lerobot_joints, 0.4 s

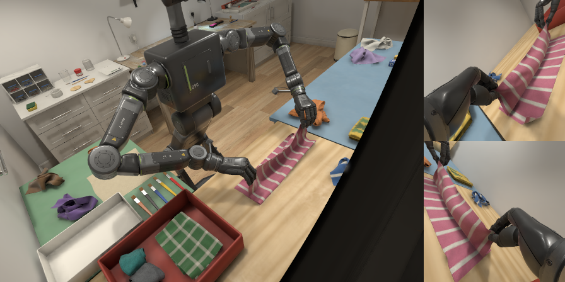R joints 54 60 -94 122 -19 -29 84, 409 -117 895, 37 29 -88, 69 55 47, 0, tips 15 40 125, 22 52 126, 5 52 126, -13 47 122, -28 49 110. L joints 13 79 -49 115 39 2 23, 400 268 896, 37 -29 -88, -69 54 -47, 0, tips 15 -44 124, 23 -53 126, 4 -51 126, -12 -47 121, -28 -49 110. Torso joints 355. Base. Camera 845 -559 1619, -63 44 -64, 67 72 -17
{"right_j1.pos": 53.9, "right_j2.pos": 60.5, "right_j3.pos": -93.9, "right_j4.pos": 122.1, "right_j5.pos": -18.5, "right_j6.pos": -28.7, "right_j7.pos": 84.3, "right_grip.pos": 0, "right_thumb_x.pos": 15.1, "right_thumb_y.pos": 39.7, "right_thumb_z.pos": 125.3, "right_index_x.pos": 21.7, "right_index_y.pos": 52.4, "right_index_z.pos": 126.1, "right_middle_x.pos": 4.5, "right_middle_y.pos": 52.1, "right_middle_z.pos": 125.7, "right_ring_x.pos": -12.9, "right_ring_y.pos": 47.0, "right_ring_z.pos": 121.6, "right_little_x.pos": -27.8, "right_little_y.pos": 49.3, "right_little_z.pos": 109.6, "left_j1.pos": 12.7, "left_j2.pos": 78.5, "left_j3.pos": -48.7, "left_j4.pos": 114.7, "left_j5.pos": 39.2, "left_j6.pos": 1.6, "left_j7.pos": 22.8, "left_grip.pos": 0, "left_thumb_x.pos": 14.7, "left_thumb_y.pos": -44.3, "left_thumb_z.pos": 124.1, "left_index_x.pos": 22.6, "left_index_y.pos": -53.3, "left_index_z.pos": 126.3, "left_middle_x.pos": 3.8, "left_middle_y.pos": -50.7, "left_middle_z.pos": 125.7, "left_ring_x.pos": -12.4, "left_ring_y.pos": -47.1, "left_ring_z.pos": 121.4, "left_little_x.pos": -27.6, "left_little_y.pos": -48.9, "left_little_z.pos": 109.5, "t1.pos": 355.4, "forward.pos": 0.0, "left.pos": 0.0, "turn_left.pos": 0.0}

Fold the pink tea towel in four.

{"right_j1.pos": 67.4, "right_j2.pos": 59.0, "right_j3.pos": -101.2, "right_j4.pos": 121.7, "right_j5.pos": -1.9, "right_j6.pos": -29.3, "right_j7.pos": 77.1, "right_grip.pos": 0, "right_thumb_x.pos": 17.3, "right_thumb_y.pos": 64.1, "right_thumb_z.pos": 115.6, "right_index_x.pos": 19.8, "right_index_y.pos": 38.3, "right_index_z.pos": 120.2, "right_middle_x.pos": 4.5, "right_middle_y.pos": 44.9, "right_middle_z.pos": 122.3, "right_ring_x.pos": -12.9, "right_ring_y.pos": 47.2, "right_ring_z.pos": 121.6, "right_little_x.pos": -27.7, "right_little_y.pos": 49.3, "right_little_z.pos": 109.6, "left_j1.pos": 56.2, "left_j2.pos": 80.3, "left_j3.pos": -88.8, "left_j4.pos": 115.0, "left_j5.pos": 47.5, "left_j6.pos": -2.7, "left_j7.pos": 22.8, "left_grip.pos": 0, "left_thumb_x.pos": 17.3, "left_thumb_y.pos": -64.2, "left_thumb_z.pos": 115.2, "left_index_x.pos": 19.5, "left_index_y.pos": -38.7, "left_index_z.pos": 120.1, "left_middle_x.pos": 4.6, "left_middle_y.pos": -43.7, "left_middle_z.pos": 123.0, "left_ring_x.pos": -12.4, "left_ring_y.pos": -47.0, "left_ring_z.pos": 121.4, "left_little_x.pos": -27.7, "left_little_y.pos": -48.9, "left_little_z.pos": 109.5, "t1.pos": 354.5, "forward.pos": 0.0, "left.pos": 0.0, "turn_left.pos": 0.0}
